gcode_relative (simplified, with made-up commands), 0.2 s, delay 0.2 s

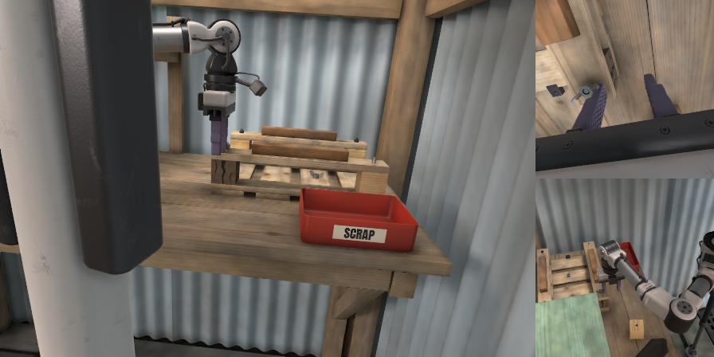R 667 41 921, 0 0 -100, -97 -25 0, 50. Base. Camera -11 -298 1091, 91 30 -30, 33 -94 7

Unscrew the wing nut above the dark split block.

G91 G1 X18.2 Y2.7 Z-0.1 A0.0 B0.0 C0.0 S49.8
